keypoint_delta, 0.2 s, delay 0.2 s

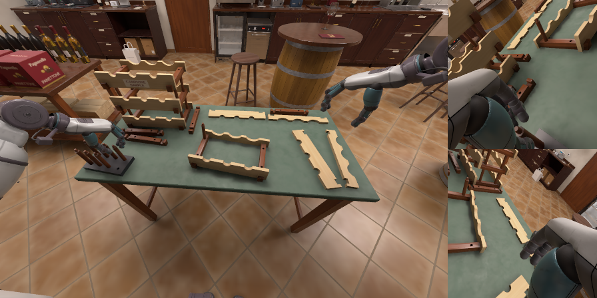R 400 318 426, 0 100 0, -57 -1 82, 84, tips 21 5 153, 30 110 155, 6 110 154. L -460 479 411, 0 100 0, -66 0 -75, 25, tips 22 -36 153, 30 -83 155, 6 -80 154. Base. Head 5 50. Camera 593, 0 77 64, 100 0 0

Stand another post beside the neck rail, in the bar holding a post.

R500500500503500496497500504t500500500i500500500m500500500 L500506500508499509492499491t500495500i500509500m500508500 B500500500 E500500
